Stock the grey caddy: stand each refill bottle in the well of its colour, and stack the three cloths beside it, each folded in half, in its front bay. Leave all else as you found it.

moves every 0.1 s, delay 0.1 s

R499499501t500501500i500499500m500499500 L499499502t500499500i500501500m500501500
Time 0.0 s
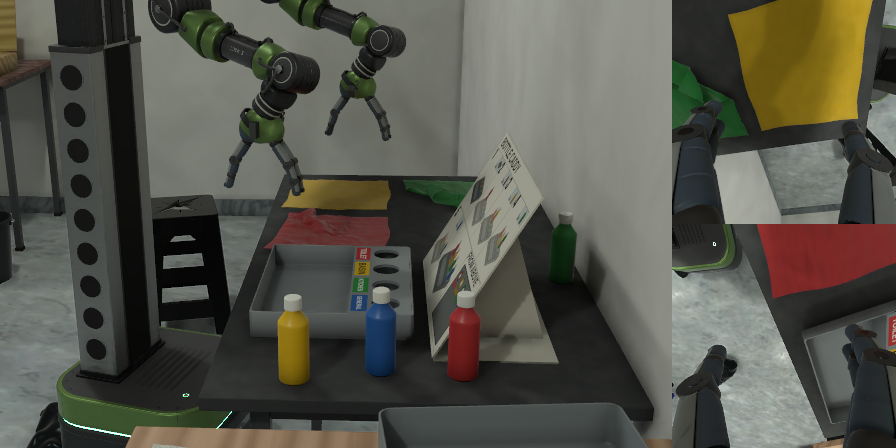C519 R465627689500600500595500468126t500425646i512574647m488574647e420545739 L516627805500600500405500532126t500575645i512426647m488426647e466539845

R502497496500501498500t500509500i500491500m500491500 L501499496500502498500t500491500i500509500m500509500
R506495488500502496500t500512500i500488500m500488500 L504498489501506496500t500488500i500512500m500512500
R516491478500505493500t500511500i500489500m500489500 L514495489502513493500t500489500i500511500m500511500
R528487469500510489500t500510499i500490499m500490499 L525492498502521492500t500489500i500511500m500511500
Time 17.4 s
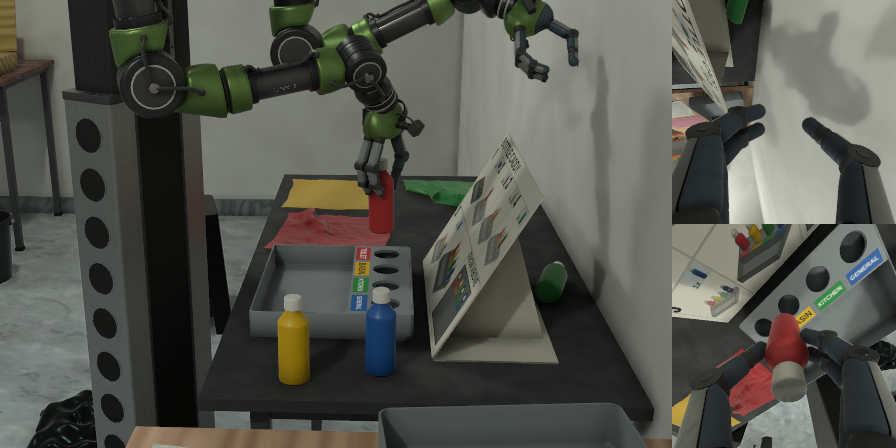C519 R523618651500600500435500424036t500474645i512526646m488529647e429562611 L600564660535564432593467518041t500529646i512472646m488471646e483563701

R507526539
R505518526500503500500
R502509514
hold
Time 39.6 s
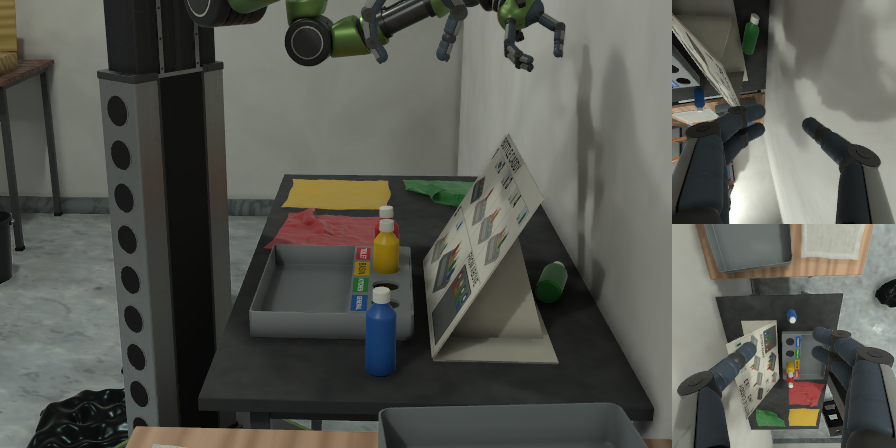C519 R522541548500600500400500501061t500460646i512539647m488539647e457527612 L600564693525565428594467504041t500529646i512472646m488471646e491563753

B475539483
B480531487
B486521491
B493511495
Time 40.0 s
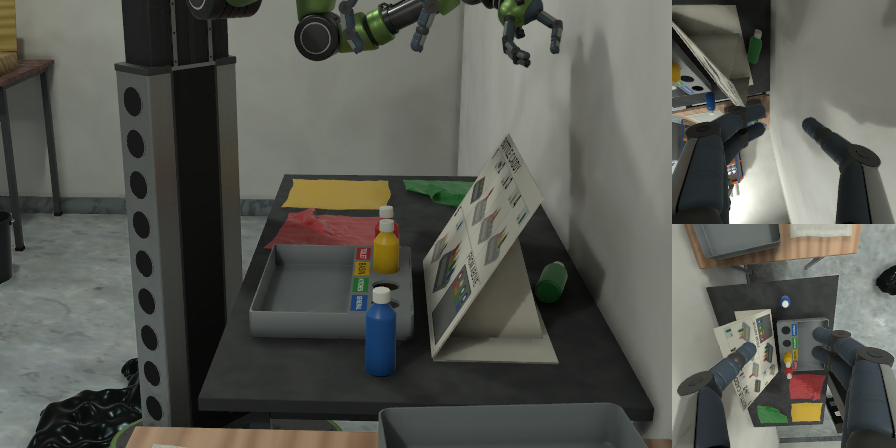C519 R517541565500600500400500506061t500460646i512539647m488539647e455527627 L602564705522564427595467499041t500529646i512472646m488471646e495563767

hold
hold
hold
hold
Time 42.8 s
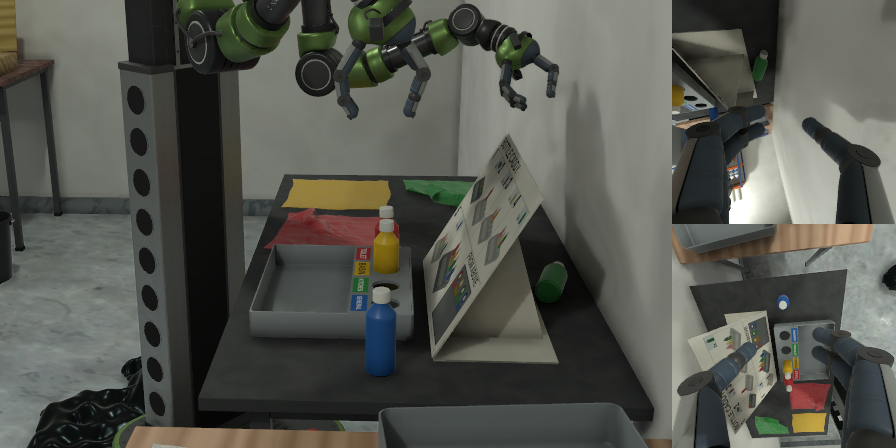C519 R516566564500600500400500506061t500460646i512539647m488539647e454552628 L602588704521565427595467499041t500529646i512472646m488471646e494587767

R499525501e501525499 L499525501e502527499
R499526501e501526499 L500527501e502527500
R499526501e501526499 L500526501e502527499
R499527501e501526500 L500527501e501527500
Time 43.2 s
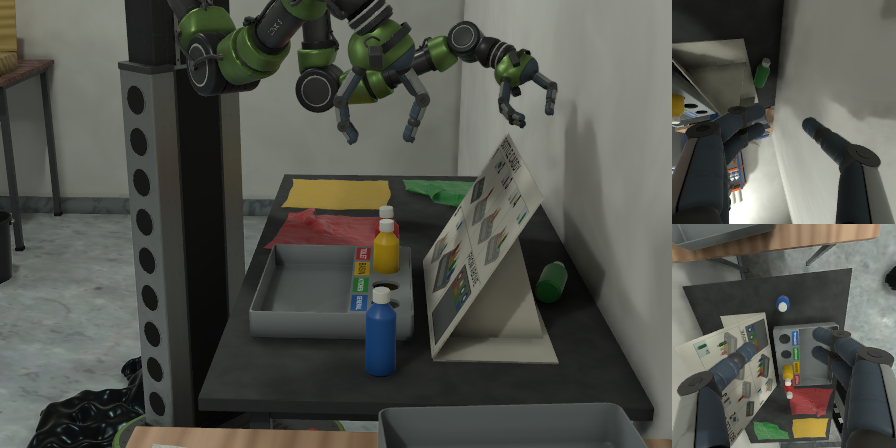C519 R516575564500600500400500506061t500460646i512539647m488539647e454561628 L602597704521565427595467499041t500529646i512472646m488471646e494596767

R499526501e501526500 L499526501e501527500
R499525501e501525499 L499526501e501527500
R499526501e501526499 L499526500e501527500
R499525501e501525499 L499526500e502527499
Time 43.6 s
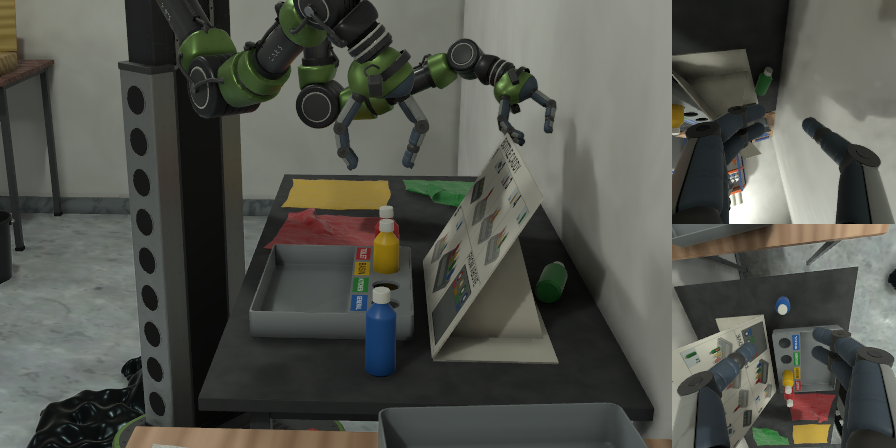C519 R516585564500600500400500506061t500460646i512539647m488539647e454570628 L602608704521565427594467499041t500529646i512472646m488471646e494605767

R499526501e501526500 L499526500e501527500
R499525501e501525499 L499525501e502527500
R500525501e501525499 L499526501e502527500
R499525501e501526499 L499526501e502527500
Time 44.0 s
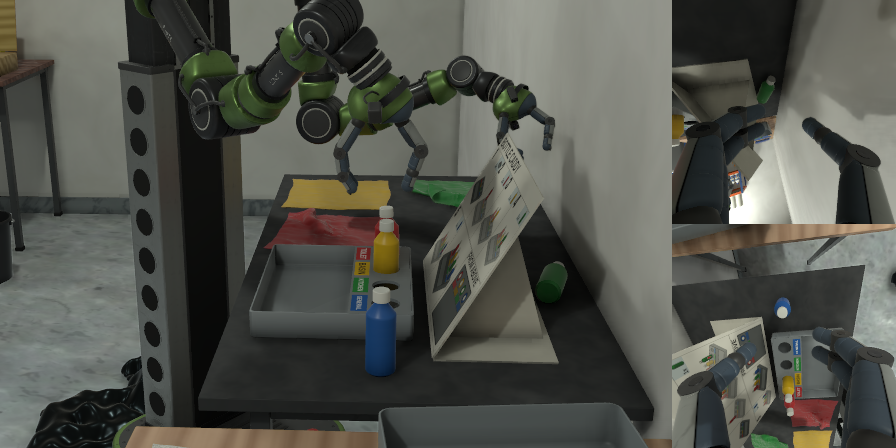C519 R516594564500600500400500506061t500460646i512539647m488539647e455579628 L602616704521565427595467499041t500529646i512472646m488471646e494614767

R499527501e501526500 L500527501e501527500
R499526501e501526500 L500526501e501527500
R499527501e501526500 L499526501e501527500
R499527501e501526499 L499527501e501527500
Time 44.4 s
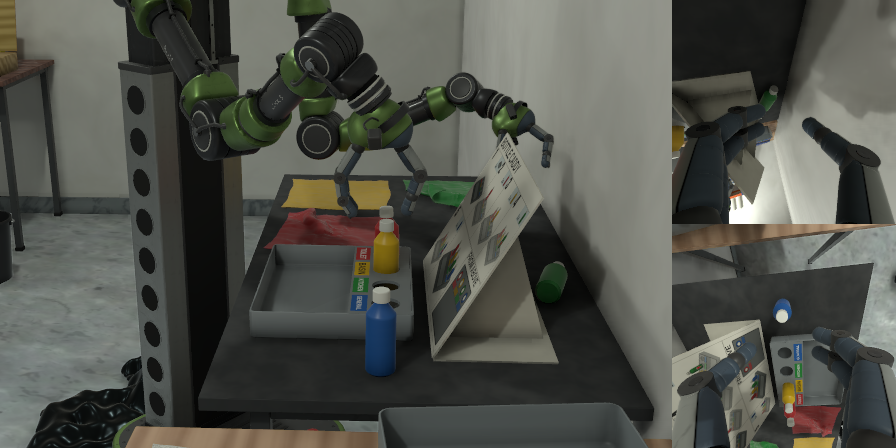C519 R516602564500600500400500506061t500460646i512539647m488538647e455588628 L602624704522565427594467499041t500529646i512472646m488471646e494623767

R499526501e501526499 L499527501e501527500
R499526501e501526499 L499526501e502527500
R499525501e501525499 L499525501e502527499
R500523501e501524499 L499523501e503527499
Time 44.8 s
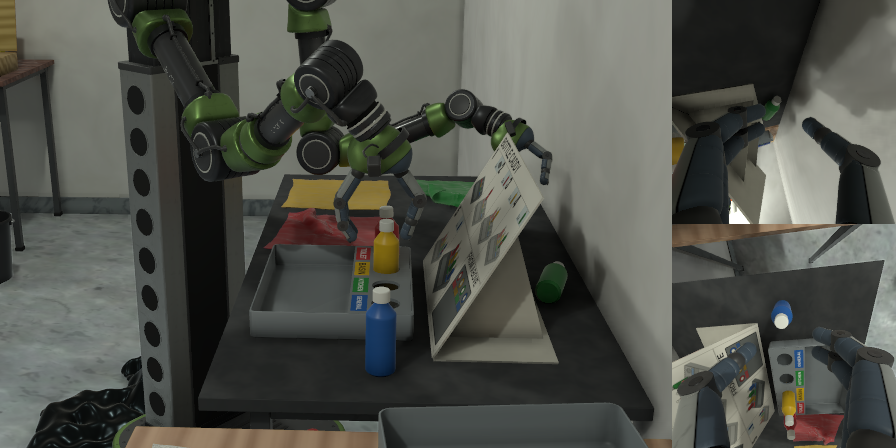C519 R515611564500600500400500506061t500460646i512539647m488539647e454597628 L602634704521565427595467499041t500529646i512472646m488471646e494632767

R500519501e502522498 L500519500e504526499
R500514501e502517498 L500514500e504520499
R499508500e501510498 L500508500e503513499
L499504501
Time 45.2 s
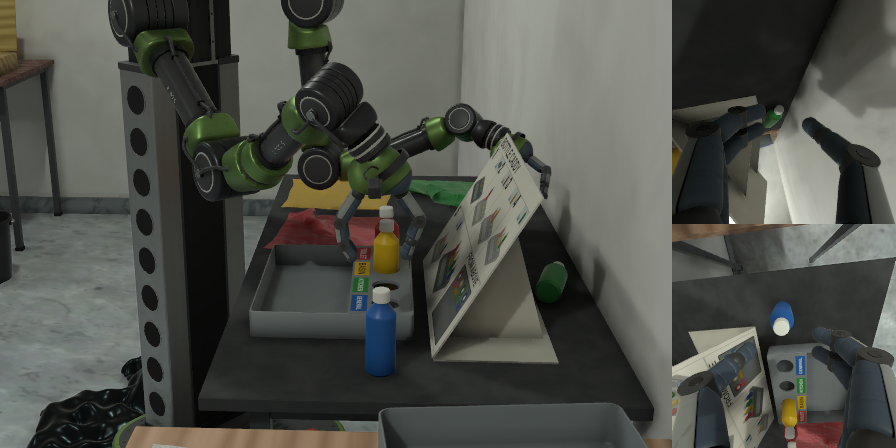C519 R516617564500600500400500506061t500460646i512539647m488539647e455604628 L602640704521565427595467499041t500529646i512472646m488471646e495639767

hold
R499500501
hold
hold
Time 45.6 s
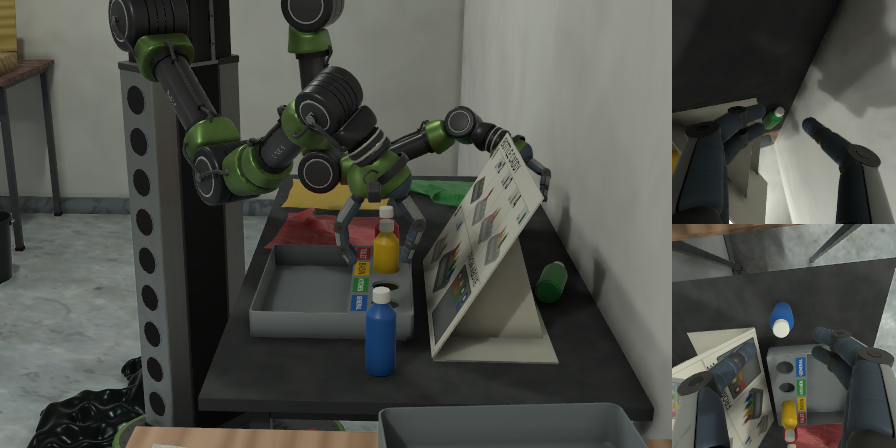C519 R516618564500600500400500506061t500460646i512539647m488539647e455604627 L602641704521565427595467499041t500529646i512472646m488471646e495640767

L500502491
L500504481500501500500
L501507466500502500500
L502510456500503500500
L502512448500504500500
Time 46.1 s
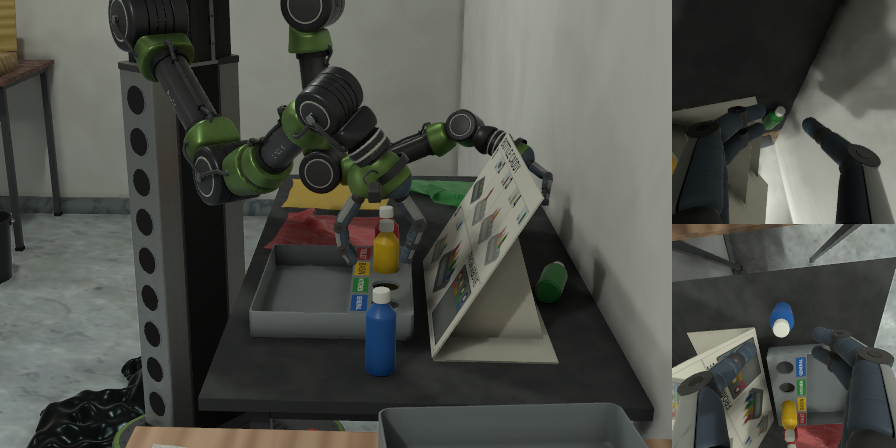C519 R516618564500600500400500506061t500460646i512539647m488539647e455604628 L602642697520565427595467498041t500529646i512472646m488471646e497639766

L502512445499504500500
L501513445499503500500
L501512446499503500500
L500510454500503500500
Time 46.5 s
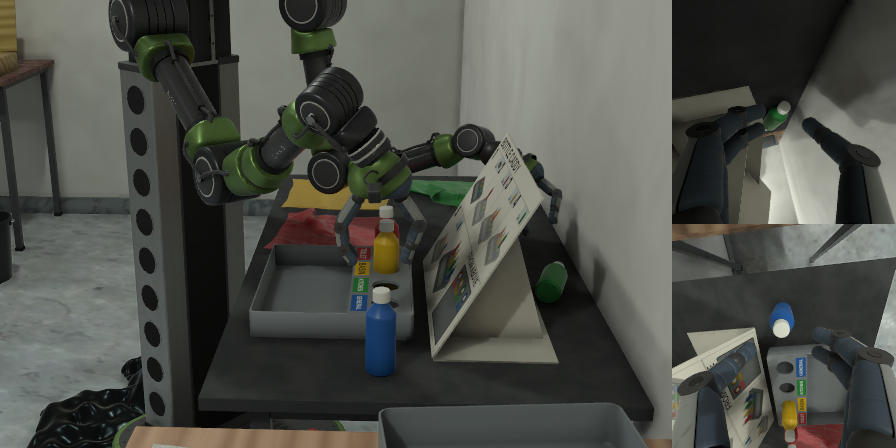C519 R516618564500600500400500506061t500460646i512539647m488539647e455604628 L602647679517565426594468494041t500529646i512472646m488471646e503639761

L500507464
L500504479
hold
hold
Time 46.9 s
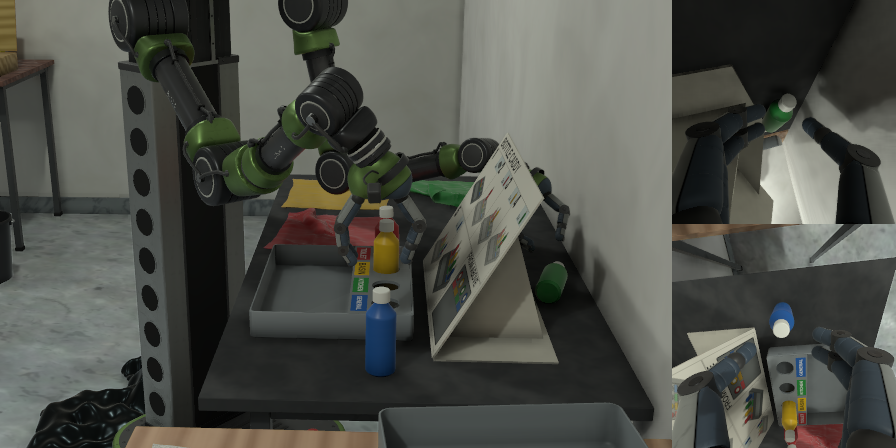C519 R516618564500600500400500506061t500460646i512539647m488539647e455604628 L602649667515565425594468492041t500529646i512472646m488471646e507638757

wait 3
L500500501
hold
hold
L500499501
hold
hold
R500509501 L501504495500499500500
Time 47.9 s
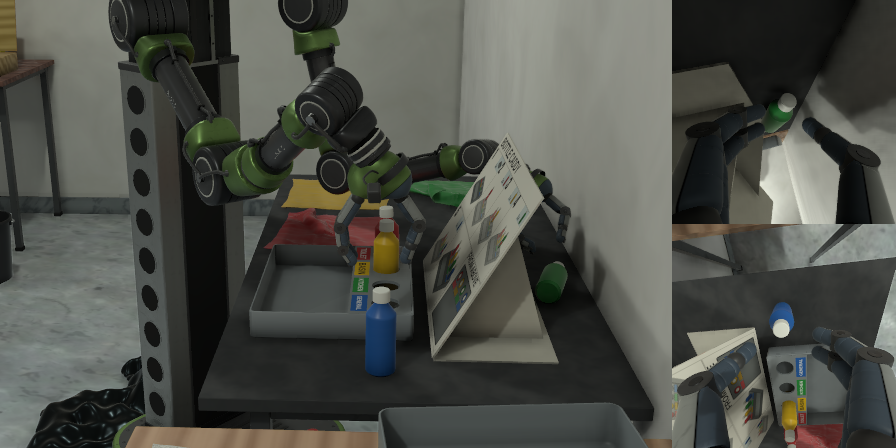C519 R516618564500600500400500506061t500460646i512539647m488539647e455604628 L602649667516565425594468492041t500529646i512472646m488471646e507638757

R502520500 L503509490500498499500
R503535499 L505513484499497499500
R505544498 L505515482499496499500
R503549499500500501500 L505514483
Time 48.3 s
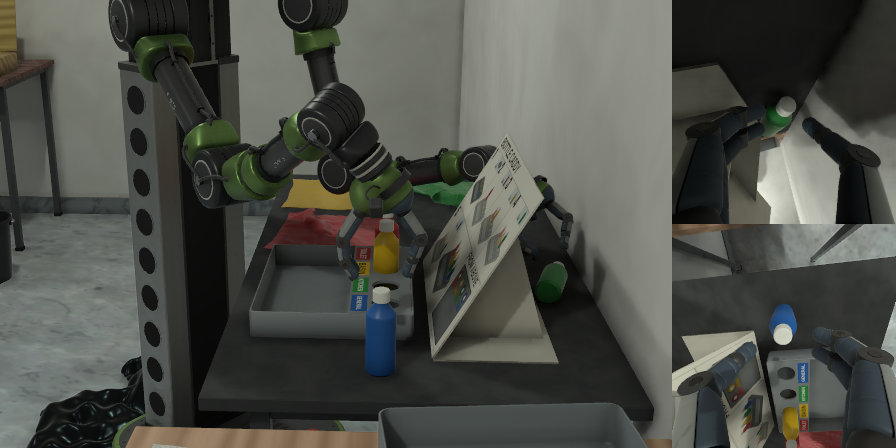C519 R517627563500600500400500506061t500460646i512539647m488538647e454607630 L604653662518564425594467495041t500529646i512472646m488471646e508637755

R502546500 L503512486500498500500
R500539501t500505500i500497500m500497500 L503510488
R499531502t500502500i500498500m500498500 L502509491
R499519502t500506499i500495499m500495499 L502505493
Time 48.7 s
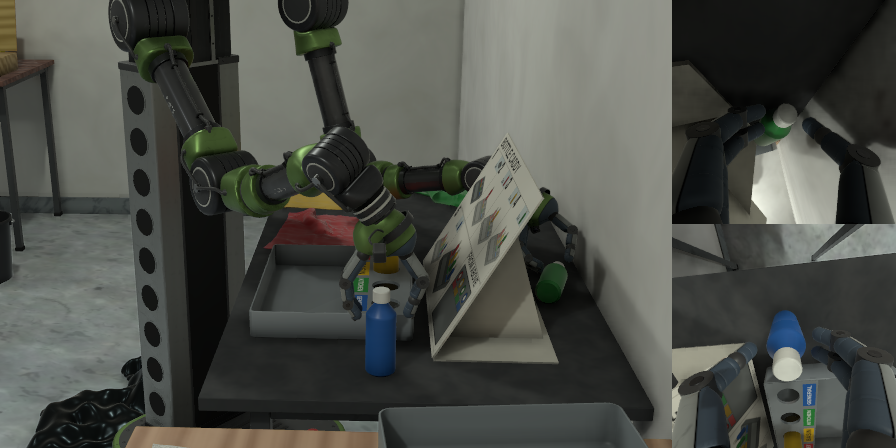C519 R517641563499600500400499506057t500463646i512538647m488537647e452610632 L605657658519564426594467496041t500529646i512472646m488471646e510636753

Rt500499500i500499500m500500499
Rm500501500 L500500499
Rt500504500i500496500m500496500 L499500501
Rt500505500i500495500
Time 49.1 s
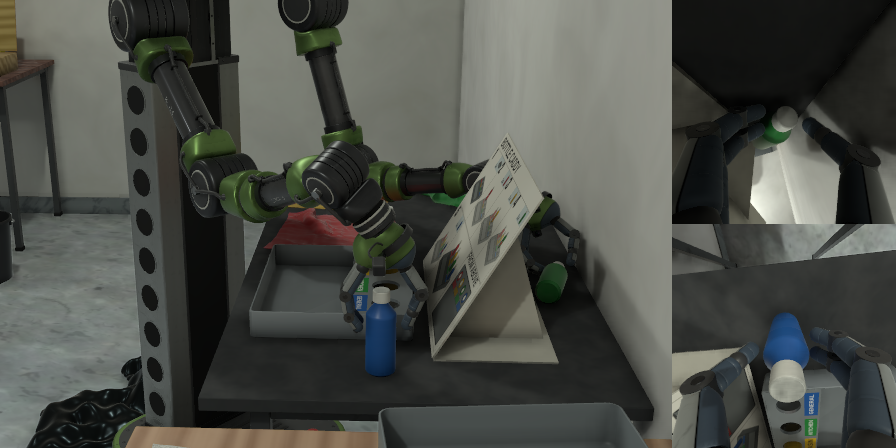C519 R517644563500600500400500506055t500463646i512536646m488536646e452611633 L605658656519564426594467496041t500529646i512472646m488471646e510636752

Rt500505500m500495500
Rt500505500i500495500m500495500
Rt500505500i500495500m500495500
Rt500505500i500495500m500495500
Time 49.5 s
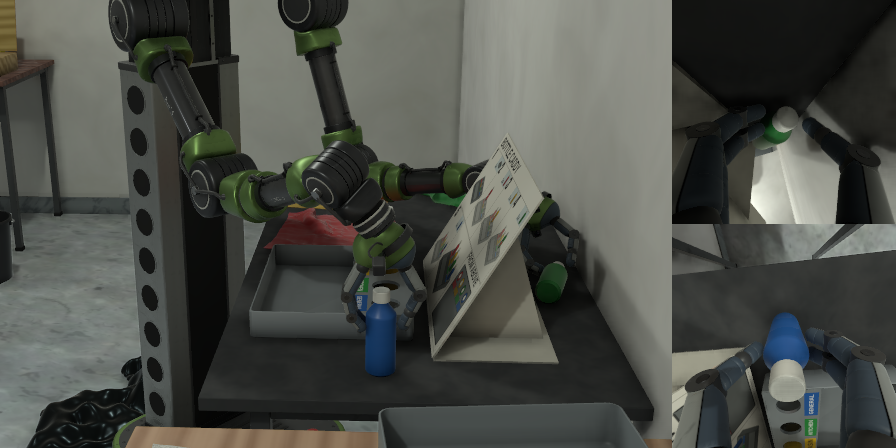C519 R517644563500600500400500506042t500470645i512530646m488530646e452611633 L605658657519564426594467496041t500529646i512472646m488471646e510636752

Rt500501500i500495500m500501500
Ri500495500
Rt500504499i500498500m500497500
Rt500511497i500494498m500491498 Li500500501
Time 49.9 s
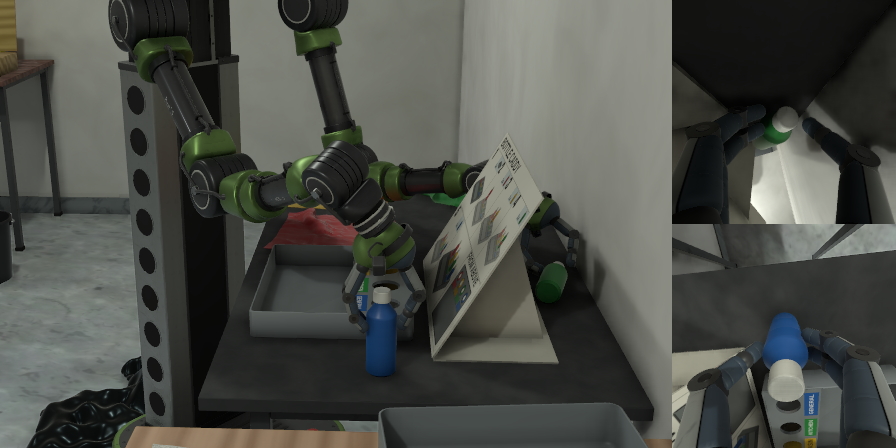C519 R517644563500600500400500506041t500471646i512527647m488530647e452611633 L605658657519564426594467496041t500529646i512472646m488471646e510636752

Rt500517495i500490497m500487497
Rt500515495m500489497
Rt500511497i500492498m500491498
Lt500495500i500506500m500505500
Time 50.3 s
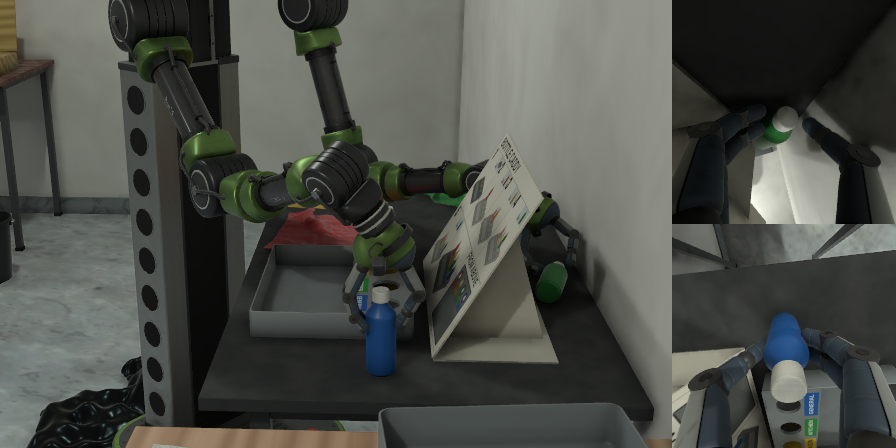C519 R517644563500600500400500506037t500473645i512527646m488529646e452611633 L605658657519564426594467496041t500529646i512472647m488471646e510636752

Rt500510498
Lt500495500i500506500m500505500
Lt500495500i500506500m500505500
Lt500495500i500506500m500505500
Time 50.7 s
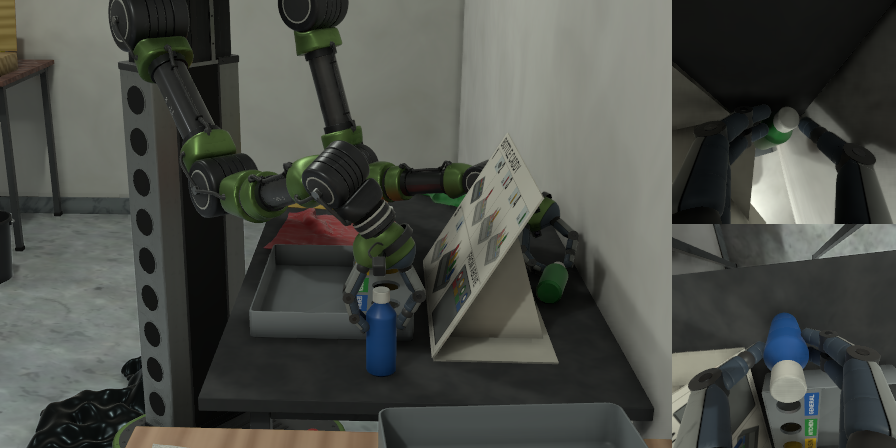C519 R517644563500600500400500506038t500473645i512527646m488529646e452611633 L605658657519564426594467496028t500523646i512480647m488477647e510636752

Lt500495500i500506500m500501500
Lt500500499i500506500m500499500
Li500506500m500499500
Lt500495498i500504498m500503499
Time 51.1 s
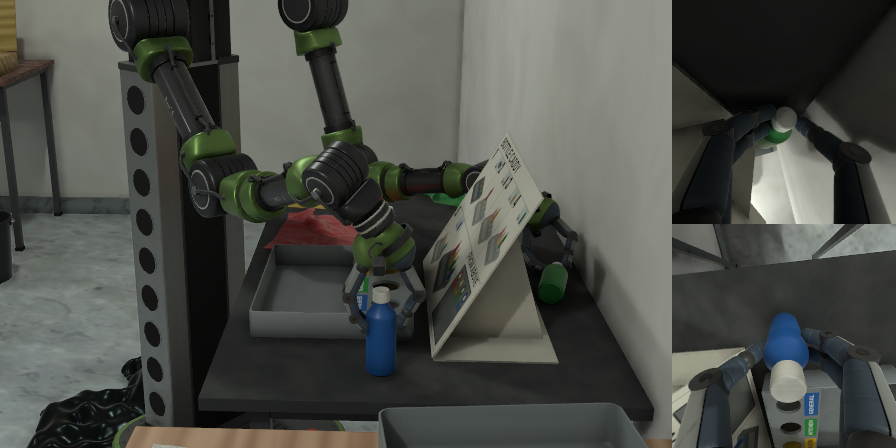C519 R517644563500600500400500506038t500473645i512527646m488529646e452611633 L605658657519564426594467496025t500522645i512484648m488477647e510636752

Lt500487497i500506497m500509498
Lt500482494i500510495m500513496
Lt500483494i500513495m500512496
Li500515494
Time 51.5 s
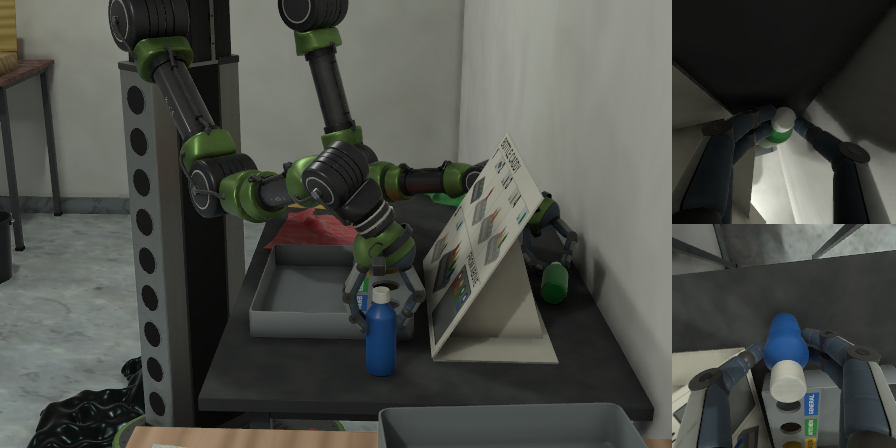C519 R517644563500600500400500506038t500473645i512527646m488529646e452611633 L605658657519564426594467496019t500518644i512483647m488481645e510636752

Lt500486495i500516494
Lm500508498
Lm500506499
hold
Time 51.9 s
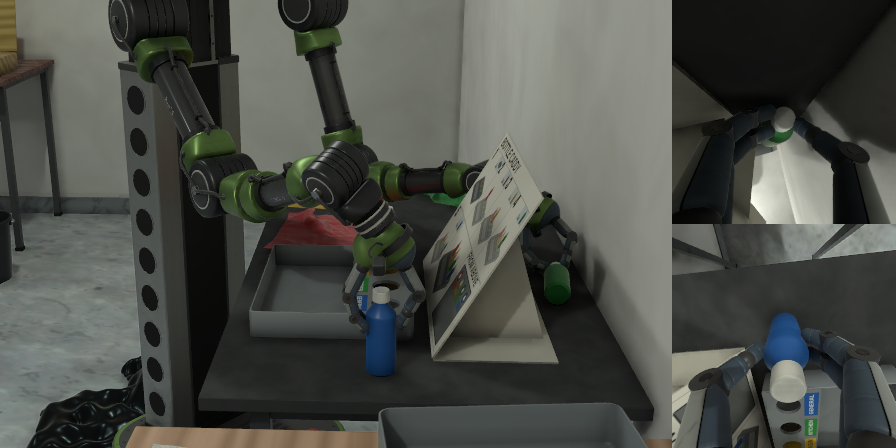C519 R517644563500600500400500506038t500473645i512527646m488529646e452611633 L605658657519564426594467496018t500517644i512483647m488483645e510636752

hold
R499491500 L499500508
R499481500 L497500515
R499466500 L495500525t500487495i500517493
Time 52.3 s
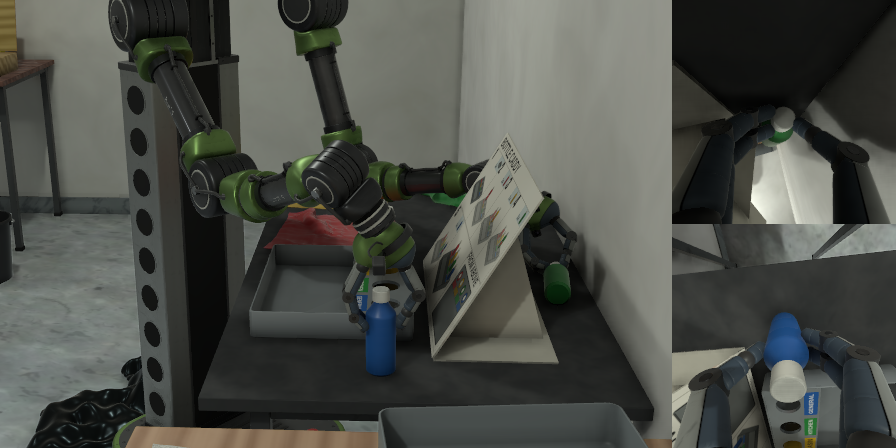C519 R517642563500600500400500506038t500473645i512527646m488529646e452610633 L605658658519564426594467496017t500517644i512482647m488483645e509636753

R499455501 L494499530
R499448502t500511497i500491498m500490498 L493499534
R500447502t500513496i500490497m500489497 L494499534
R500454501t500514496i500489497m500487497 L494499534
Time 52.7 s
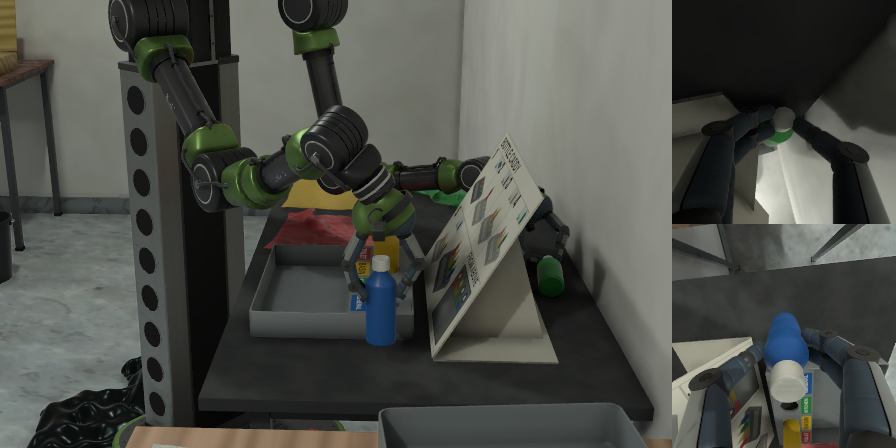C519 R517627563500600500400500506037t500473645i512526646m488529646e454606629 L603658668519564426594467496017t500517644i512482647m488483645e504638759

R500464501t500515496i500488497 L494499533
R499478501 L493499533
L493499532i500518492
L494499530
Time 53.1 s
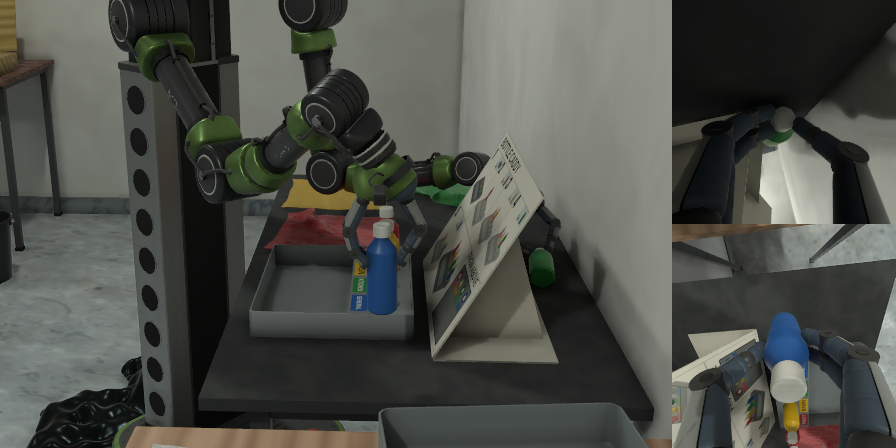C519 R517618563500600500400500506037t500473645i512526646m488529646e456603627 L602658679519564426594467496017t500517644i512482647m488483645e499639763

L495499525
L497499517
Lt500491497i500514494m500504499
Lt500497499i500505499m500501500
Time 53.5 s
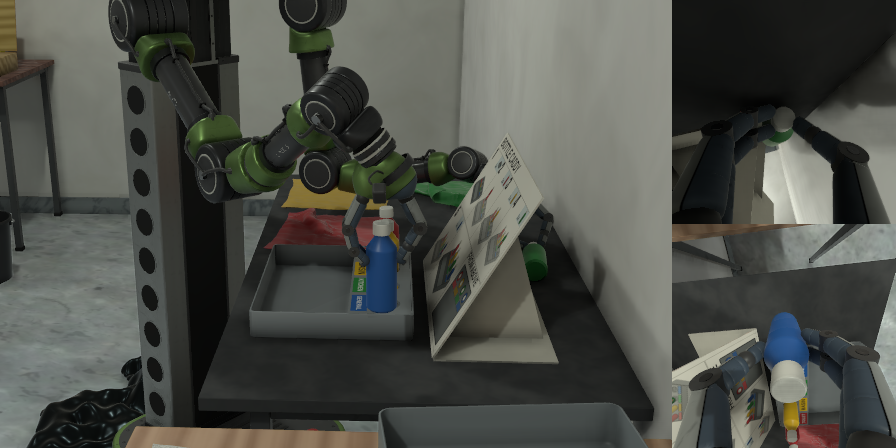C519 R517618563500600500400500506037t500473645i512526646m488529646e456603627 L601658686519564426594467496017t500517644i512482647m488483645e496640765

Lt500501500i500499500m500499500
Lt500502500i500498500m500498500
Lt500503500i500497500m500496500
Lt500504500i500496500m500495500
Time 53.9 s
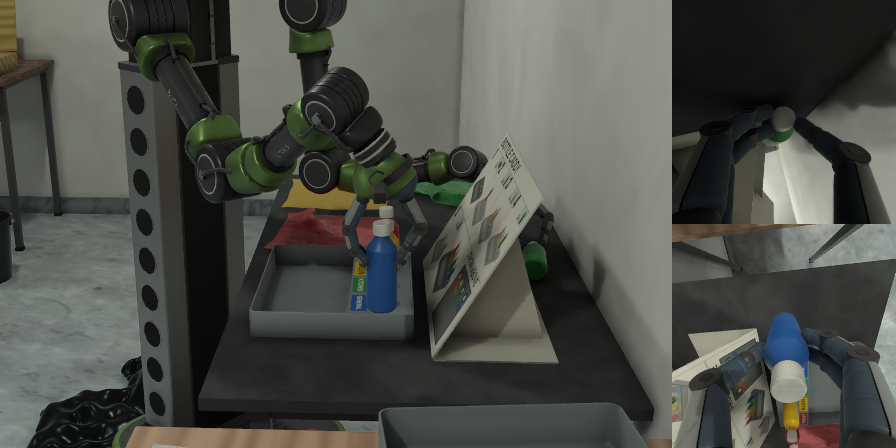C519 R517618563500600500400500506037t500473645i512526646m488529646e456603627 L601658686519564426594467496023t500520645i512479648m488481645e496640765

Lt500512501i500487499m500487501
Lt500518501i500483499m500482501
Lm500486501
Lm500491500
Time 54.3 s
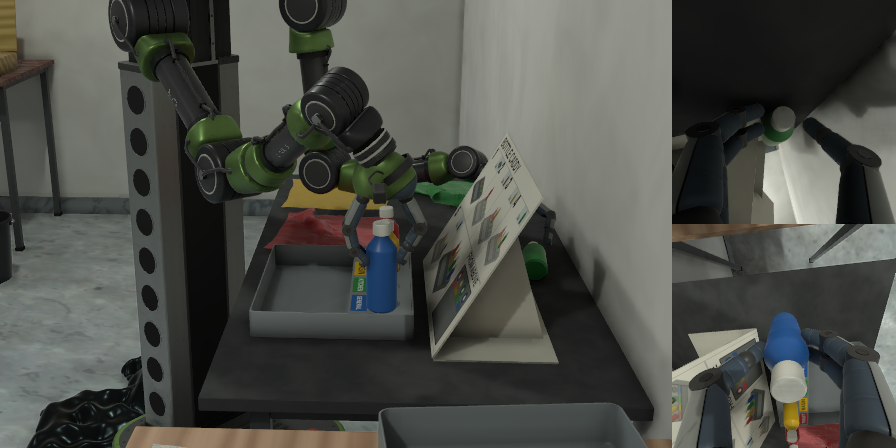C519 R517618563500600500400500506037t500473645i512526646m488529646e456603627 L601658686519564426594467496052t500535646i512467647m488466647e496640765

Li500493500
Li500493500
Li500493500
Li500492500
hold
Li500492500
L499500501500500502500
L500495501500501509500i500492501
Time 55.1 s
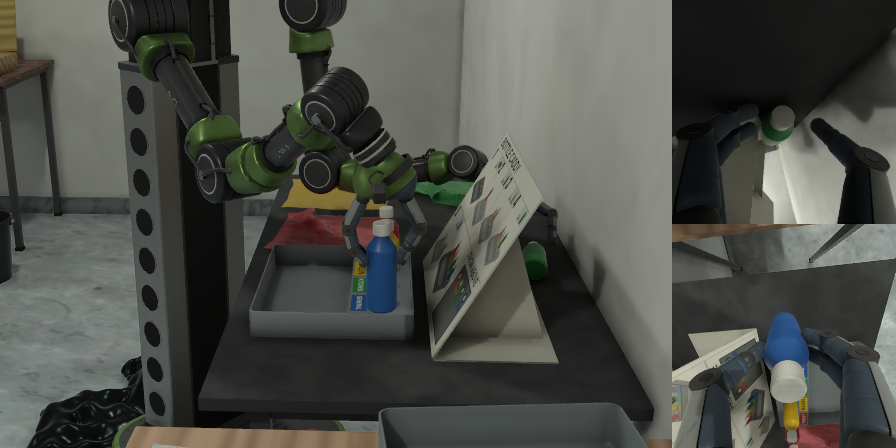C519 R517618563500600500400500506037t500473645i512526646m488529646e456603627 L601658686519564426594467496059t500539646i512464646m488462646e496640765

L502490502500502518500i500492501
L504484502500503525500
L504483502500503527500i500502500
L503487502500502520500i500505500
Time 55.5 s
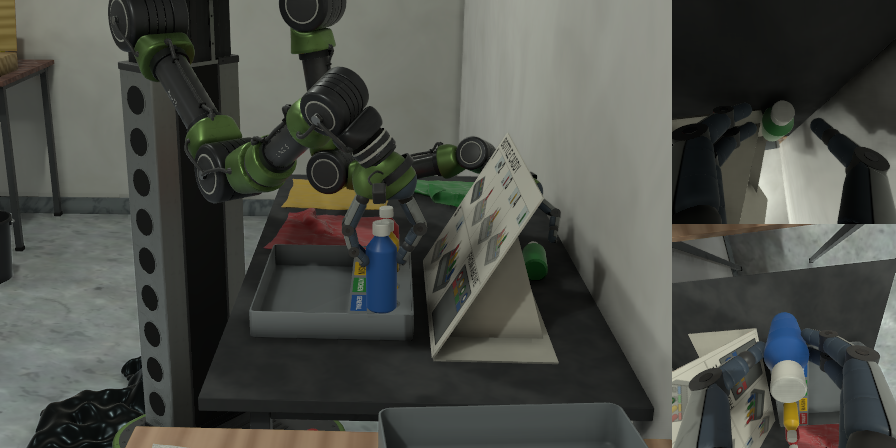C519 R517618563500600500400500506037t500473645i512526646m488529646e456603627 L601655686504567426599487494062t500539646i512456647m488462646e506638762

hold
hold
Li500502500
hold
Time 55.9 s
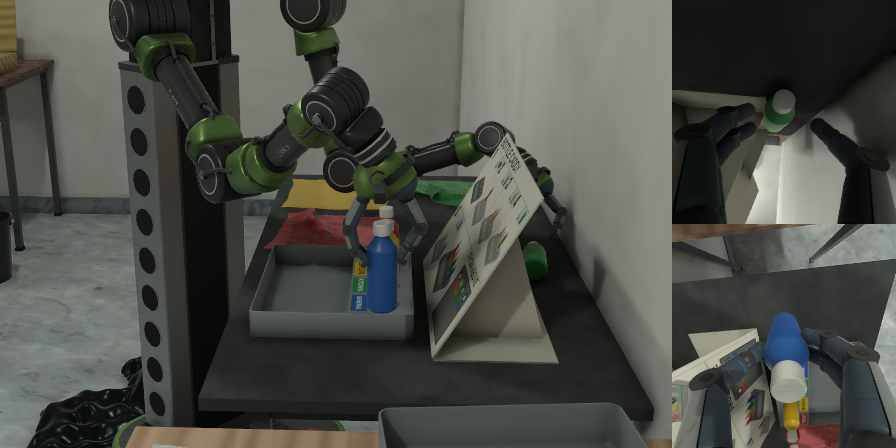C519 R517618563500600500400500506037t500473645i512526646m488529646e456603627 L602652686494567426600500493060t500539646i512461647m488462646e510637760

hold
L498501493500502500500
L497503486500504500500
L496506478500506500500
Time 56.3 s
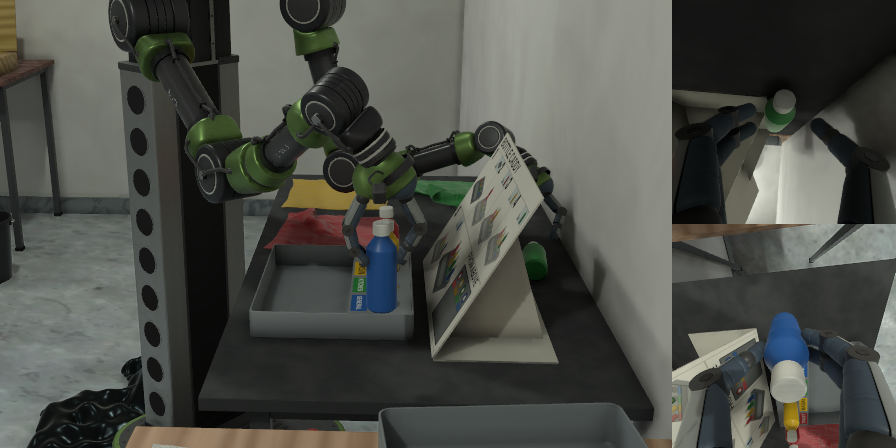C519 R517618563500600500400500506037t500473645i512526646m488529646e456603627 L601653685494567426600500492060t500539646i512462647m488462646e510637760

L496507475500507499500
L496508476500506499500
L497509480499504500500
L497509484499502500500
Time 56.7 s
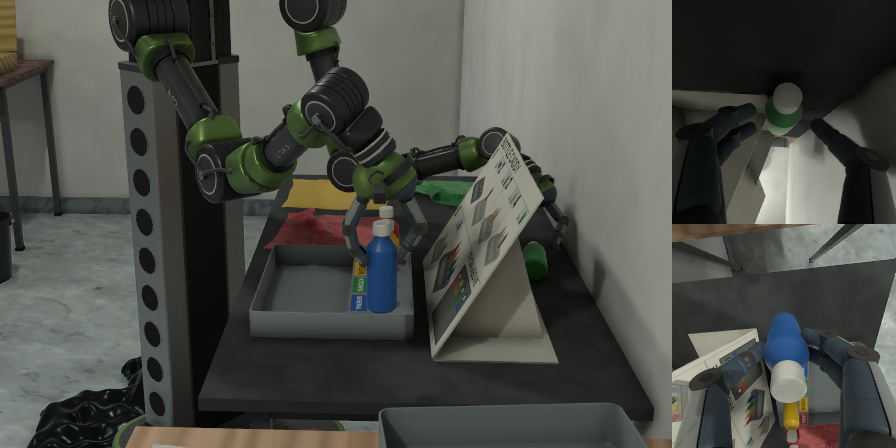C519 R517618563500600500400500506037t500473645i512526646m488529646e456603627 L600655677489567427599500485060t500539646i512462647m488462646e513636757

L498509487
L498506492
hold
hold
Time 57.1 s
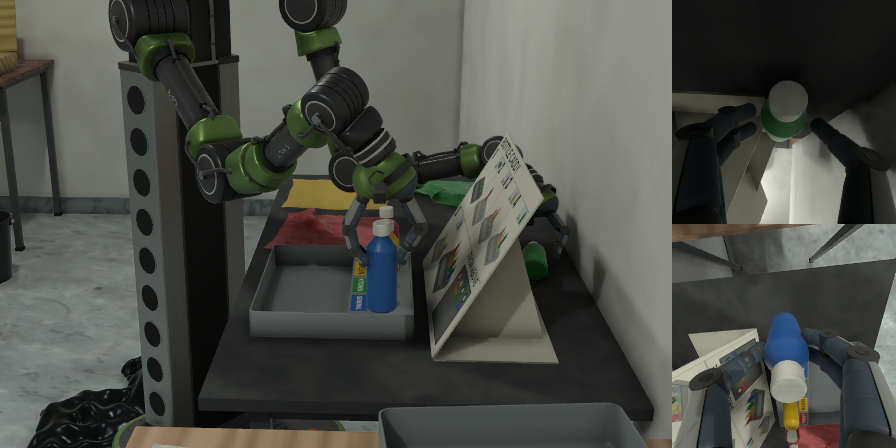C519 R517618563500600500400500506037t500473645i512526646m488529646e456603627 L599658673488567427599500483060t500539646i512462647m488462646e513636756

hold
Lt500496500i500504500m500504500
Lt500495500i500505500m500505500
Lt500495500i500505500
Lt500495500i500505500m500505500
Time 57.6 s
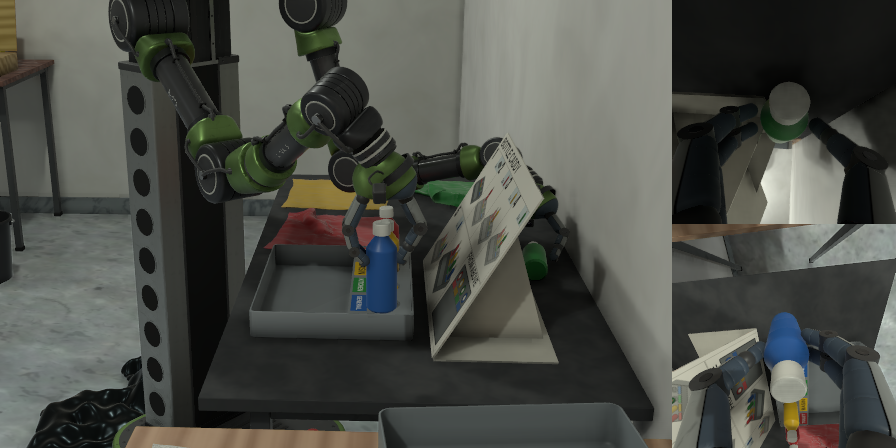C519 R517618563500600500400500506037t500473645i512526646m488529646e456603627 L599658673488567427599500483053t500535646i512465647m488465646e513636756

Lt500495500i500505500m500505500
Lt500495500i500505500m500505500
Lt500495500i500506500m500505500
Lt500495500i500506500m500505500
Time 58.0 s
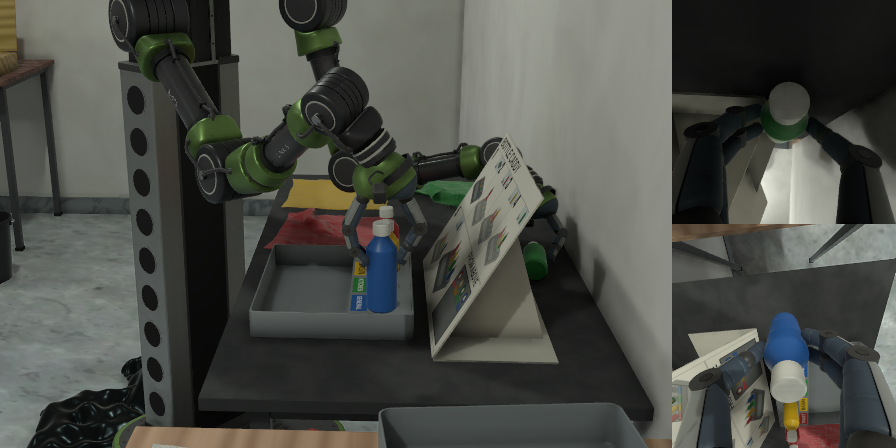C519 R517618563500600500400500506037t500473645i512526646m488529646e456603627 L599658673488567427599500483043t500530646i512470647m488470646e513636756

Lt500500499i500500499m500505500
Lt500493498i500505498m500503499
Lt500487496i500510497m500507498
Lt500481495i500514497m500511497
